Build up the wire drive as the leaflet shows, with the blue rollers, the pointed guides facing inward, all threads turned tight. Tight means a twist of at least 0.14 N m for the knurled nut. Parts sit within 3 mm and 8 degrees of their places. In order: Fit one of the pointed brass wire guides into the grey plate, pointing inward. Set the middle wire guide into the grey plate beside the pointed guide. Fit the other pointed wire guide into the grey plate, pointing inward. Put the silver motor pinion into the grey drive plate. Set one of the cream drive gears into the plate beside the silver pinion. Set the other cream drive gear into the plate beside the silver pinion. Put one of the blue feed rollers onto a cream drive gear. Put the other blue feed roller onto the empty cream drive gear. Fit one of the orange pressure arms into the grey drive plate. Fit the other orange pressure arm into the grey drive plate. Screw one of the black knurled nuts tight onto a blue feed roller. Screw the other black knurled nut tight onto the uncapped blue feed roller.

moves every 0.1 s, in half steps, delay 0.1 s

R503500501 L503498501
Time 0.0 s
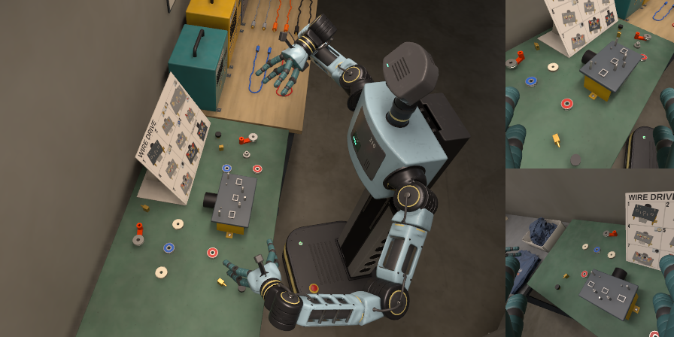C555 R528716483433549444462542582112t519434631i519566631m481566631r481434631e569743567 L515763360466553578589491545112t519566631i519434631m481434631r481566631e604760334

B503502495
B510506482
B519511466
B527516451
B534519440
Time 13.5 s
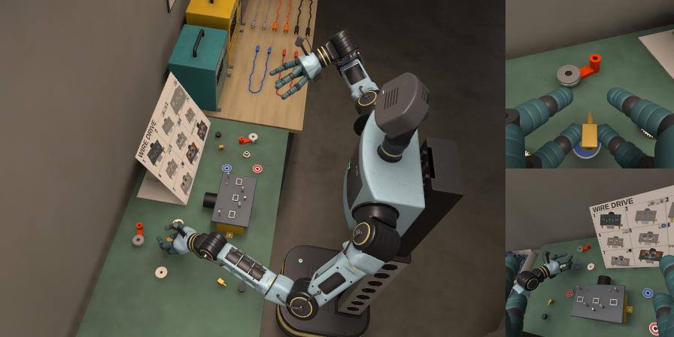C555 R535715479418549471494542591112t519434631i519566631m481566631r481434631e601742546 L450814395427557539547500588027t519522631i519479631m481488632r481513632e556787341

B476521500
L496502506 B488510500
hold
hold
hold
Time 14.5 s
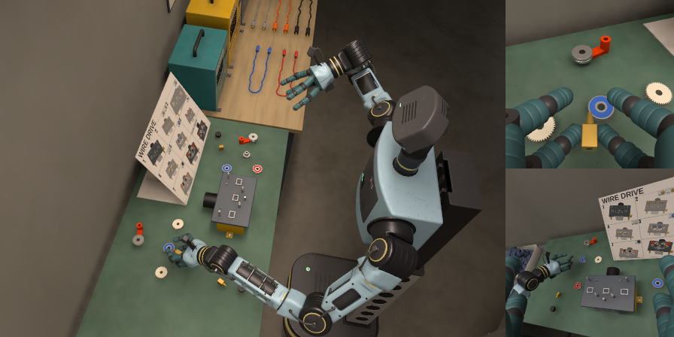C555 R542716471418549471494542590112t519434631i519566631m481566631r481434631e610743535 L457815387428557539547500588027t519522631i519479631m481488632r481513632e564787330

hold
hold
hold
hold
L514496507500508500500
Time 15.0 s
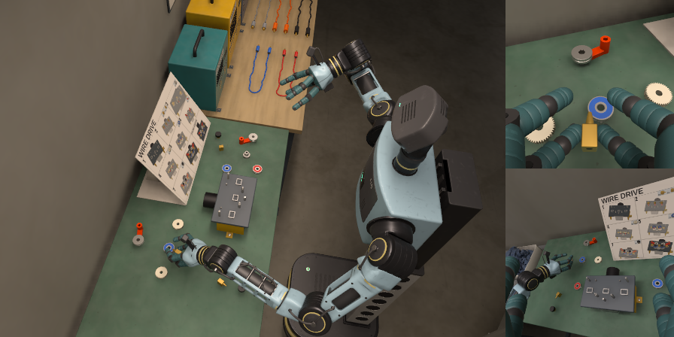C555 R541716471418549471494542590112t519434631i519566631m481566631r481434631e610743535 L456815388428557539547500588027t519522631i519479631m481488632r481513632e564787330

L525494517500518500500
L539486528500530500500
L550478537500538500500
L556470540500542500500
L559466541500546500500
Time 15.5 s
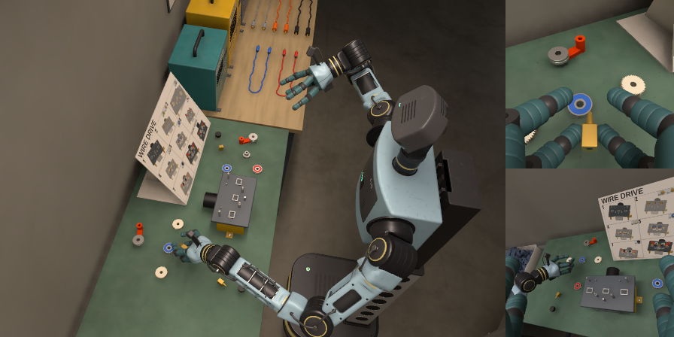C555 R541716471418550471494542590112t519434631i519566631m481566631r481434631e610743535 L463813393435557549561500580027t519522631i519479631m481488632r481513632e565786327

L557462542502546499500
L558460544502548499500
L558460544502548499500
L559460543500548500500
L559462543500548500500
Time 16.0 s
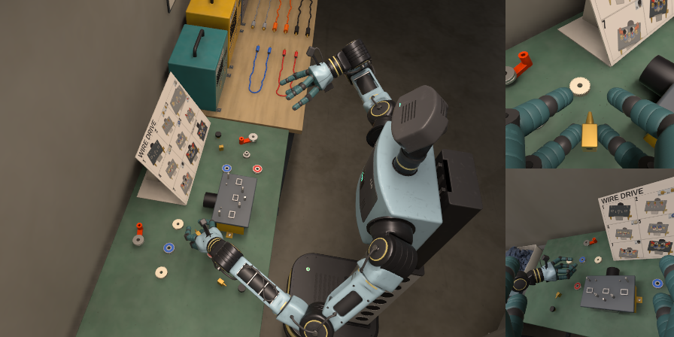C555 R541716471418550471494542590112t519434631i519566631m481566631r481434631e610743535 L474806402454557567582500557027t519522631i519479631m481488632r481513632e563782322

L559462543500548500500
L559464543502548499500
L560466545502548499500
L561470547502548499500
L561472547500548500500
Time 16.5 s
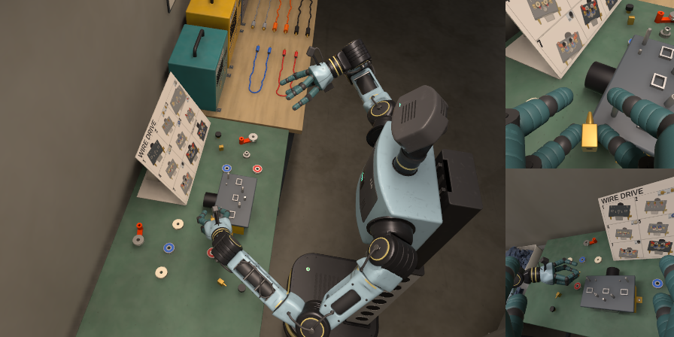C555 R541716471418550471494542590112t519434631i519566631m481566631r481434631e610743535 L487799411478557579596500527027t519522631i519479631m481488632r481513632e560780323

L563480546500548500500
L563490546500546500500
L556508540500544500500
L544526533500540500500
L530538522500528500500
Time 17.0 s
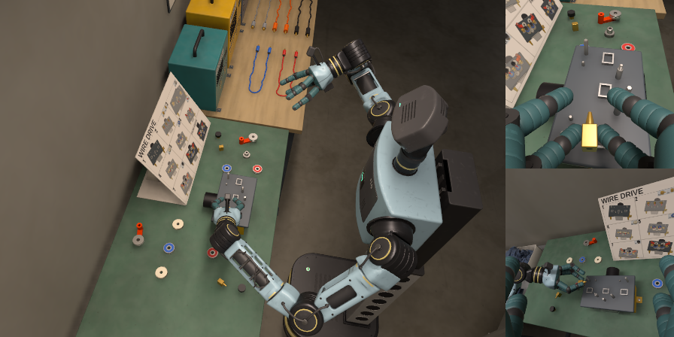C555 R541716471418550471494542590112t519434631i519566631m481566631r481434631e610743535 L499797421504558582600500495027t519522631i519479631m481488632r481513632e556779328

L518540511
L511530504
hold
hold
hold
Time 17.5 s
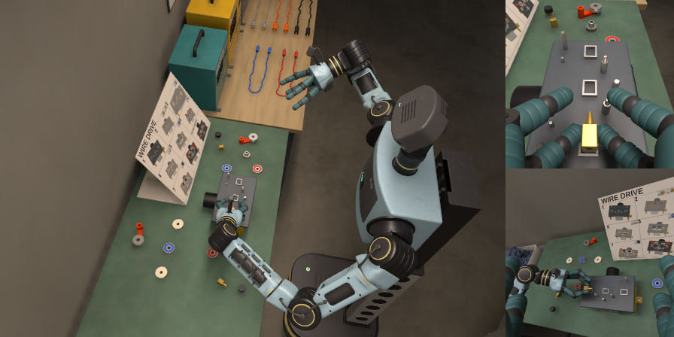C555 R541716471418550471494542590112t519434631i519566631m481566631r481434631e610743535 L502803423511557581599500486027t519522631i519479631m481488632r481513632e556780332

hold
L500500500
L500504500502502499500
L500506500
L499508498
hold
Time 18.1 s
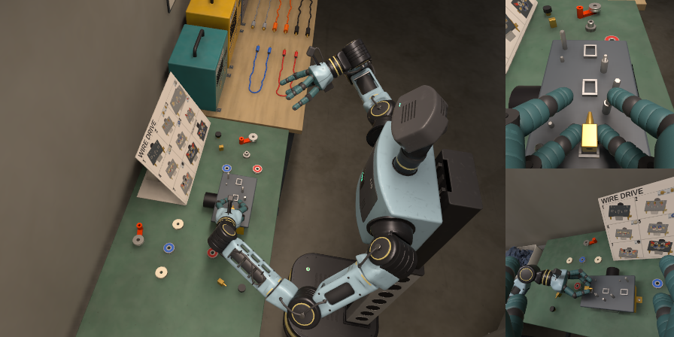C555 R541716471418550471494542590112t519434631i519566631m481566631r481434631e610743535 L502804424512557581599500485027t519522631i519479631m481488632r481513632e556781332

hold
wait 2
L504500498498498501500
hold
L504504498
L504506498
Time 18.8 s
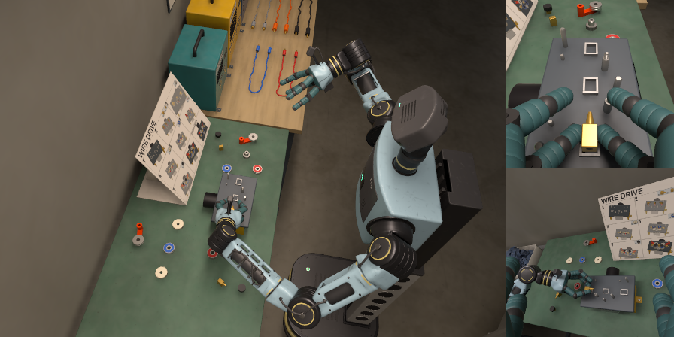C555 R541716471418550471494542590112t519434631i519566631m481566631r481434631e610743535 L502805423511557581599500486027t519522631i519479631m481488632r481513632e556781332

L503508497
L501508497
hold
L502502499
hold
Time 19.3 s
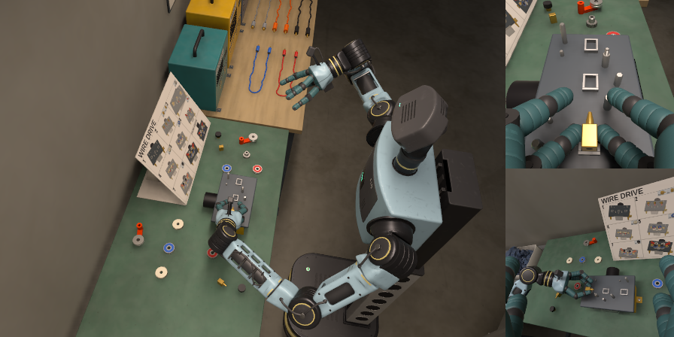C555 R541716471418550471494542590112t519434631i519566631m481566631r481434631e610743535 L502807423511558581599500486027t519522631i519479631m481488632r481513632e557781332

hold
hold
Lm500494500r500506500
Lm500491500r500509500
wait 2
Lm500498500r500500499
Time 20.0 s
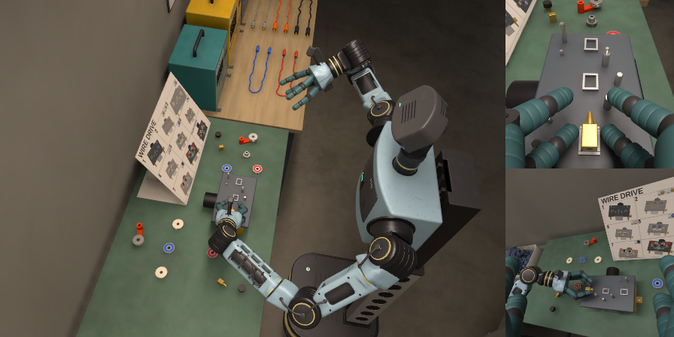C555 R541716471418550471494542590112t519434631i519566631m481566631r481434631e610743535 L502807423511558581599500486027t519522631i519479631m481482632r481519632e557781333

Lm500499500r500497500
Lm500501500
Lm500502500
Lm500503500
Lm500503500
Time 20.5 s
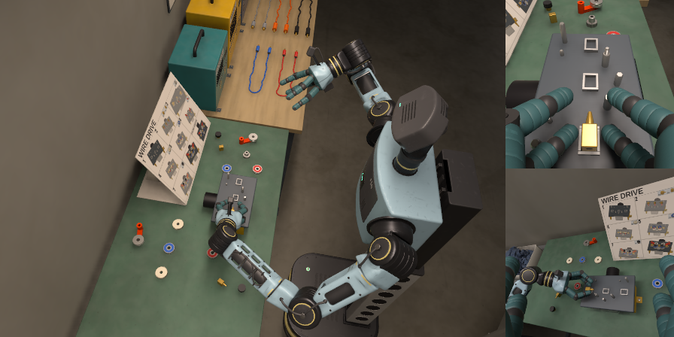C555 R541716471418550471494542590112t519434631i519566631m481566631r481434631e610743535 L502807423511558581599500486027t519522631i519479631m481483632r481518632e557781332

Lm500501500
Lm500499500
Lm500498499r500500499
hold
R502500495497500499500 Lm500498500
R501500484489496496500 Lm500499500
R501500464473488490500e493510499
R503498439450478483500e494516496 Lm500498500
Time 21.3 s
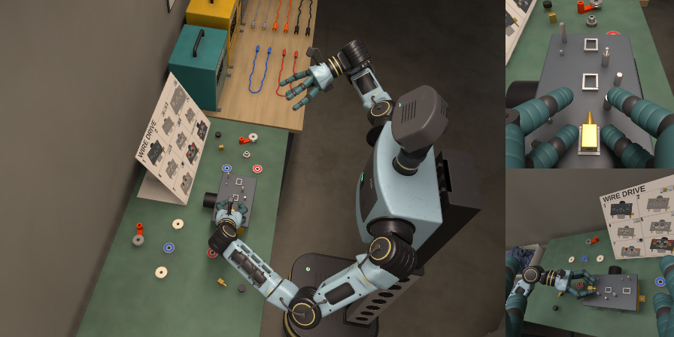C555 R541716469420550467493547588112t519434631i519566631m481566631r481434631e609743535 L502807423511558581599500486027t519522631i519479631m481482631r481518631e557781333

R507490415425470471500e491522495 Lm500499500
R513474398397464457500e485532491
R515446394370462443500e482540489 Lm500498501
R513414408344460424500e479550483
R497380446324462403500e484558483
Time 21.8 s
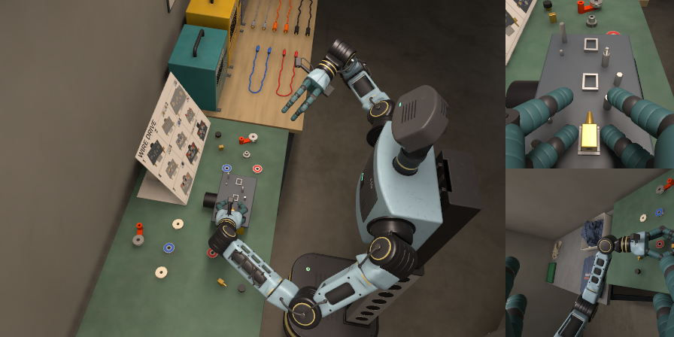C555 R544711451442534426498590543112t519434631i519566631m481566631r481434631e607747534 L502807423511558581599500486027t519522631i519479631m481482631r481518631e557781333

R463358501304462383500e486564480
R412362571289466366500e488570475
R352400642279470348500e490578469
R294478704271472336500e494582463 Lm500499500
R257586738267478332500 Lm500500499
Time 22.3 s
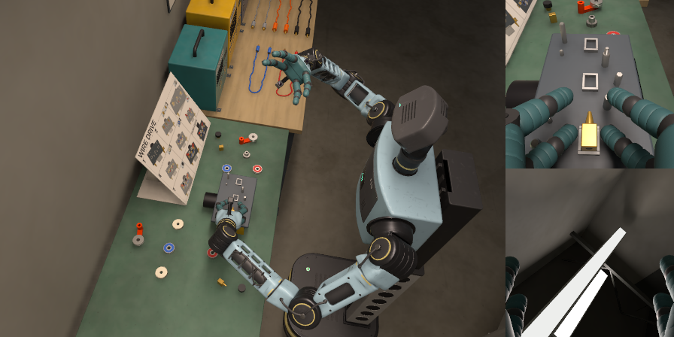C555 R530684458456453423572532439112t519434631i519566631m481566631r481434631e604758530 L502807423511558581599500486027t519522631i519479631m481481631r481518631e557781332

R249708744265490328500
R276828721269502326500
R333910678278512331500
R404942623294522343500 Lm500498501
R470916573317526359500 Lm500497502
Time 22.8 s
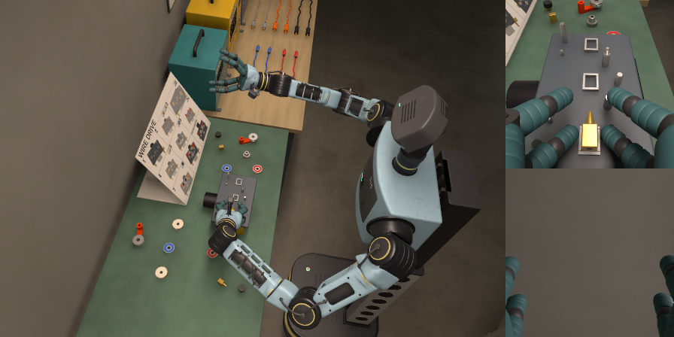C555 R483734505402482497517404523112t519434631i519566631m481566631r481434631e606773523 L502807423511558581599500486027t519522631i519479631m481483630r481518631e557781332

R515856533342528381500 Lm500496502
R539782509366526405500e498544457 Lm500496502
R544712495392522426500e495536460
R540650491414518447500 Lm500498501
R529600491440512464500 Lm500500499
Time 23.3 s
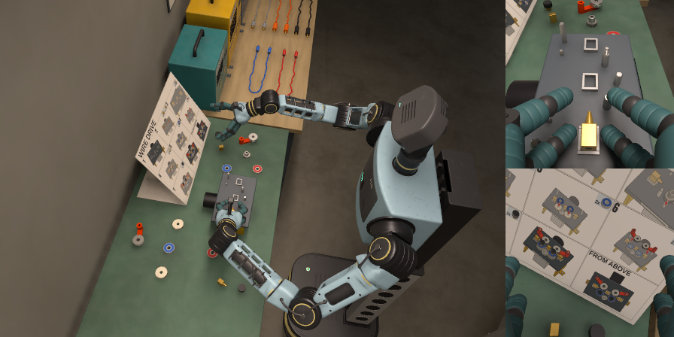C555 R486803511417555490477482596112t519434631i519566631m481566631r481434631e607785512 L502807423511558581599500486027t519522631i519479631m481481632r481518631e557781332

R518558492464508479500 Lm500501498
R511526495482504490500 Lm500501498
Lm500501498
Lm500500499
R502498499 Lm500498500
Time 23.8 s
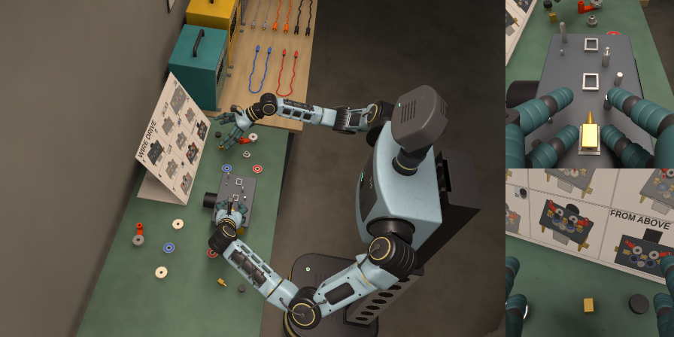C555 R489810510422561484479500598112t519434631i519566631m481566631r481434631e607786511 L502807423511558581599500486027t519522631i519479631m481483629r481518631e557781332

Lm500498501
Lm500498502
Lm500499502
Lm500500502
R504496498 Lm500500502
hold
Lm500499501
Lm500499499
Lm500499498
Lm500497498
Rt500502500i500498500m500498500r500502500 Lm500496499r500504500
R501504497t500512500i500488500m500488500r500512500 L501490488500496500500m500495500
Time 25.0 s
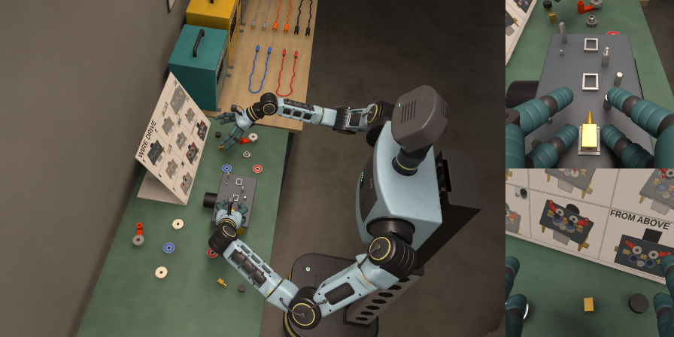C555 R489810510422561484479500598112t519434631i519566631m481566631r481434631e607786511 L502807423511558581599500486027t519522631i519479631m481482631r481518631e557781332

R498512496500498500500t500512500i500488500m500488500 L500476476500490500500m500495501
R497518497t500511500i500489500m500489500r500511500 L499476454497478499500
R497520497t500511500i500489500m500489500r500511500 L497486435496468500500m500499500
R498520496500498500500t500511500i500489500m500489500r500511500 L497502420496458500500m500501500
R498522495500496500500t500511500i500489500m500489500r500511500 L497514416496454500500m500501500e553494419
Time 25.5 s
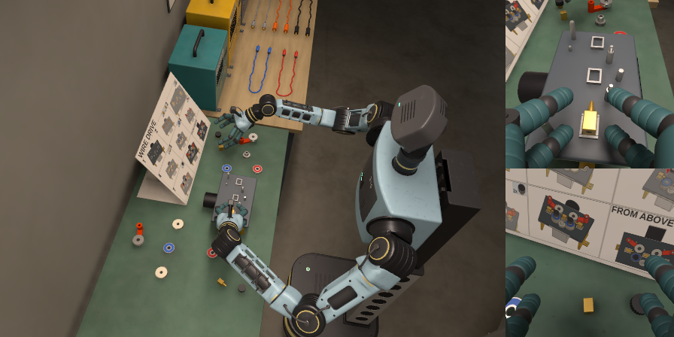C555 R488813510422561483478500598082t519452632i519550632m481550632r481450632e607787510 L501804416500559581600500499027t519522631i519479631m481478631r481522631e562781323

R498524496t500511500i500489500m500489500r500511500 L496522414496452500500
R497528497500496500500t500511500i500489500m500489500r500511500 L497526416495452498500
R497532497t500511500i500489500m500489500r500511500 L495530417495452498500
R497532497500496500500t500512500i500489500m500489500r500511500 L495532417495452498500
R497532497500496500500t500512500i500488500m500488500r500512500 L495534417495452498500
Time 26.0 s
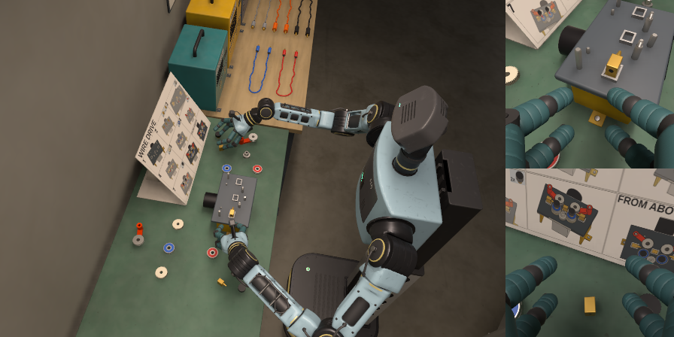C555 R487818509423561481476500597052t519467632i519536632m481536632r481464632e606788509 L499808400477562575595500530027t519522631i519479631m481478631r481522631e571779310

R497532497502496499500t500506499i500488499m500488499r500512499 L495532417495452498500
R497528499t500504499i500494499m500494499r500506499 L495534417495452498500
R499522498500498500500 L496534418494452496500
R500518500t500507499i500493498m500493498r500508498 L493532417494452496500
R499516498500498500500t500501500i500498500m500498500r500502500 L493530417494452496500
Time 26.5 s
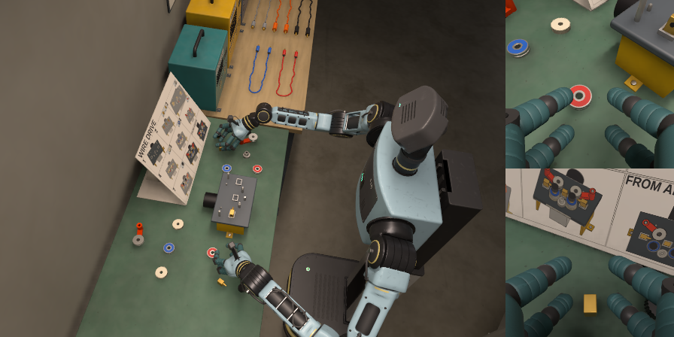C555 R486825509424561479474500596029t519478631i519523631m481523631r481477631e604788507 L497816383455565561580499560027t519522631i519479631m481478631r481522631e582776301

R500514500t500506498i500489497m500489497r500511497 L495522426497458497500
R502514499t500498501i500501501m500501501r500498501 L496514438497466497500
R502510499 L498508457497476499500
L500504476497486499500
Rr500498501
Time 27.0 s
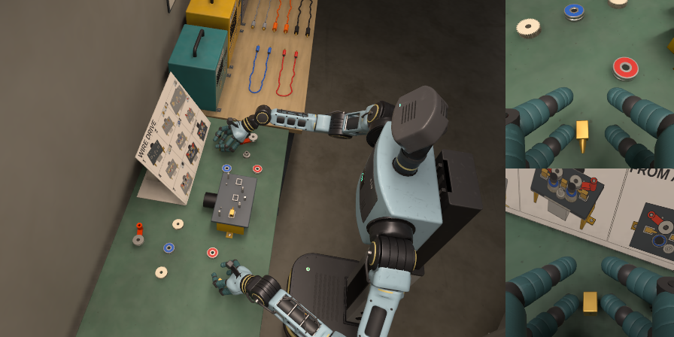C555 R486828509424561478473500596021t519481631i519518630m481519630r481481630e603788506 L495820368442568545561499580027t519522631i519479631m481478631r481522631e589776298

Rt500499500
hold
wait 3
L501500502
L502500504
hold
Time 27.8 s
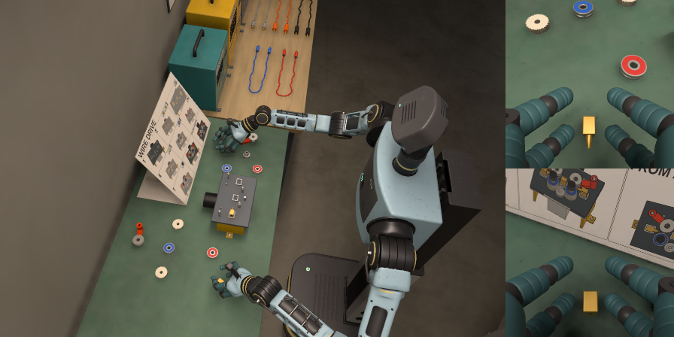C555 R486828509424561478473500596025t519479631i519521631m481521631r481479631e603789506 L495821367441568543558500581027t519522631i519479631m481478631r481522631e590776298

L503498501
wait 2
Rm500498500r500503500
Rm500491500r500509500
Rr500509500
Rm500493500r500507500
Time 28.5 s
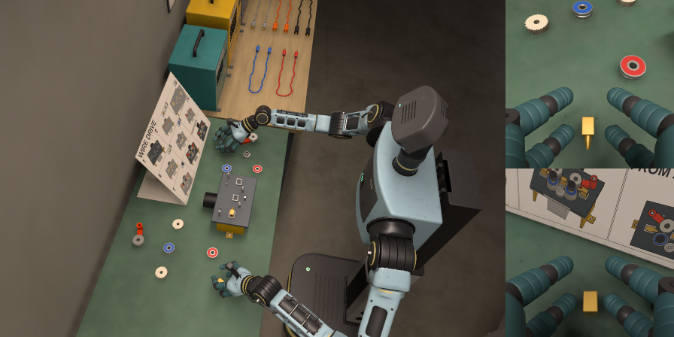C555 R486828509424561479473500596025t519479631i519521631m481516631r481484631e603789506 L495820367441568543558500581027t519522631i519479631m481478631r481522631e590776299

Rm500496500
Rm500495500r500504499
Rm500493499r500506498
Rm500491498r500508498
R502500499m500490497r500510497
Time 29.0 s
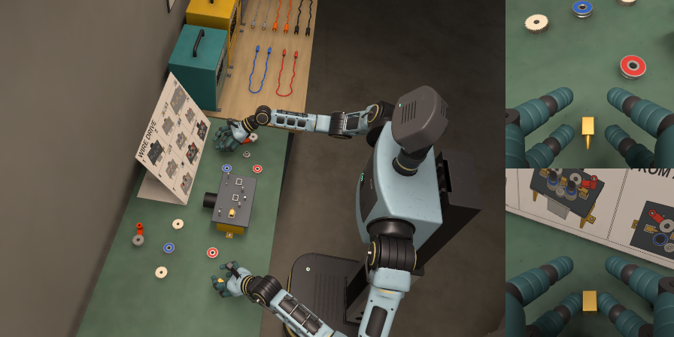C555 R486828509424561479473500596025t519479631i519521631m481513632r481487632e603789506 L495820367441568543558500581027t519522631i519479631m481478631r481522631e590776299

Rm500489495r500512496
Rm500490495r500513494
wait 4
R503500501
hold
hold
R502474499500496500500
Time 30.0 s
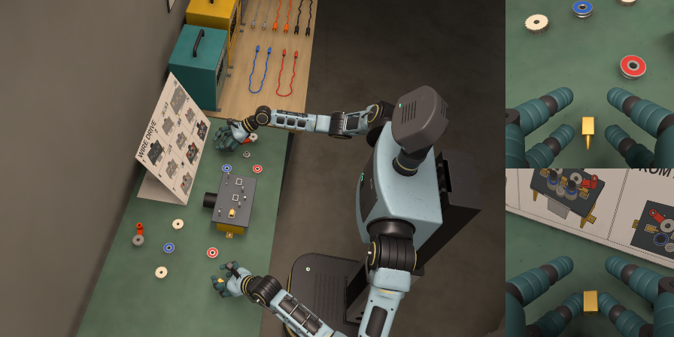C555 R486828509424561478473500596025t519479631i519521631m481513632r481488631e603789506 L495820367441568543558500581027t519522631i519479631m481478631r481522631e590776299

R504448494500490500500
R507418477500478500500
R512404455500466500500
R518404433500458500500
R522412413500452500500
